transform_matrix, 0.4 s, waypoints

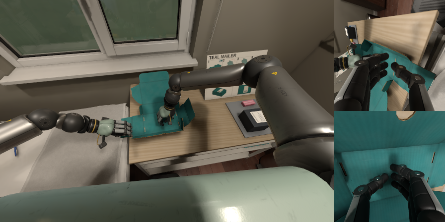R 498 -20 22, -2 20 -98, -11 97 20, 4, tips 0 -11 144, 23 10 147, 0 11 147, -23 11 147. L 396 170 111, 8 -74 -67, -7 67 -74, 5, tips 0 13 145, 23 -10 147, 0 -10 147, -23 -11 147. Base. Head -5 55. Camera 123 -5 669, 57 -5 -82, -9 -100 0
right matrix: -0.994 -0.107 -0.017 0.498 -0.109 0.974 0.198 -0.020 -0.004 0.199 -0.980 0.022; gripper: 0.004; thumb: 0.000 -0.011 0.144; index: 0.023 0.010 0.147; middle: 0.000 0.011 0.147; ring: -0.023 0.011 0.147
left matrix: -0.995 -0.067 0.076 0.396 -0.101 0.668 -0.737 0.170 -0.001 -0.741 -0.671 0.111; gripper: 0.005; thumb: 0.000 0.013 0.145; index: 0.023 -0.010 0.147; middle: 0.000 -0.010 0.147; ring: -0.023 -0.011 0.147
base: 0.000 0.000 0.000
head: -0.087 0.961

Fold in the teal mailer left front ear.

right matrix: -0.994 -0.107 -0.019 0.496 -0.109 0.972 0.208 -0.021 -0.004 0.209 -0.978 0.012; gripper: 0.020; thumb: 0.000 -0.027 0.150; index: 0.023 0.010 0.146; middle: 0.000 0.010 0.147; ring: -0.023 0.011 0.146
left matrix: -0.992 -0.089 0.090 0.340 -0.127 0.662 -0.739 0.178 0.006 -0.745 -0.668 0.060; middle: 0.000 -0.011 0.147
head: -0.070 0.957
